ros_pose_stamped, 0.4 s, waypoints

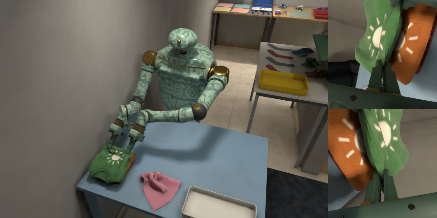R 674 -147 105, 73 -3 -68, 68 12 73, 7. L 657 -34 106, 74 -8 -67, -68 -12 -73, 5. Base. Camera 1334 607 1072, -68 -41 -60, -51 86 -2
right_pose: {position: {x: 0.6745, y: -0.1468, z: 0.1054}, orientation: {x: 0.614, y: 0.680, z: 0.255, w: 0.309}}
right_gripper: {position: 0.0070}
left_pose: {position: {x: 0.6571, y: -0.0340, z: 0.1062}, orientation: {x: -0.674, y: 0.617, z: -0.326, w: 0.241}}
left_gripper: {position: 0.0052}
base: {forward: 0.0000, left: 0.0000, turn_left: 0.000}

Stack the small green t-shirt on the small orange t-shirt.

right_pose: {position: {x: 0.6598, y: -0.1497, z: 0.0895}, orientation: {x: 0.616, y: 0.686, z: 0.244, w: 0.301}}
right_gripper: {position: 0.0034}
left_pose: {position: {x: 0.6429, y: -0.0371, z: 0.0899}, orientation: {x: -0.679, y: 0.619, z: -0.315, w: 0.237}}
left_gripper: {position: 0.0043}
base: {forward: -0.0001, left: -0.0002, turn_left: 0.000}
